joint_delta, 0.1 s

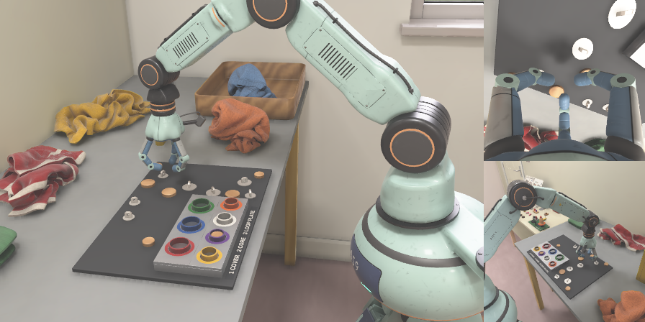R joints 36 36 85 6 54 -106, 446 -333 58, 0 1 -100, 41 91 1, 34, tips 0 -25 133, 21 12 133, -21 12 133. Torso joints 279. Base. Camera 484 840 633, -17 -88 -44, -98 20 -3

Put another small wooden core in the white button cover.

R531563384498552476501t500499500i500500500m499500500 B500500500
